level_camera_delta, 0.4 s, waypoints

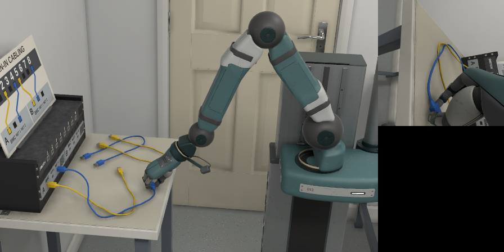R -98 935 1492, -26 87 43, -86 -1 -51, 4, tips 16 33 124, 16 59 125, 7 44 67. Base. Camera 949, 1 44 90, 100 -1 0

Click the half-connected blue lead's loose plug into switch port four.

R502504498530474522496t499504499i501494498m500500500 B500500500
